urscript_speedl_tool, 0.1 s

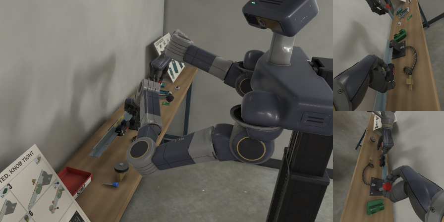R -18 497 1333, -16 99 4, -62 -7 -78, 18, tips 14 29 124, 24 62 125, 6 63 125, -10 43 56, -22 41 51. L -105 587 1099, -22 98 4, 27 10 -96, 20, tips 15 -22 124, 15 -71 126, 6 -44 74, -10 -40 66, -22 -39 59. Base. Camera 721, 2 44 90, 100 -5 0

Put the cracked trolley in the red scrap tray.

speedl(in_tool([0.000, 0.000, 0.000, 0.00, 0.00, 0.00]), a=5) # right
rq_move(245) # right
set_thumb([0.000, 0.000, 0.000]) # right
set_index([0.000, 0.000, 0.000]) # right
set_middle([0.000, 0.000, 0.000]) # right
set_ring([0.000, 0.000, 0.000]) # right
set_little([0.000, 0.000, 0.000]) # right
speedl(in_tool([-0.021, -0.021, -0.023, -0.08, 0.12, -0.54]), a=5) # left
rq_move(201) # left
set_thumb([0.000, 0.000, 0.000]) # left
set_index([0.000, 0.000, 0.000]) # left
set_middle([0.000, 0.000, 0.000]) # left
set_ring([0.000, 0.000, 0.000]) # left
set_little([0.000, 0.000, 0.000]) # left
set_base([0.000, 0.000, 0.00])
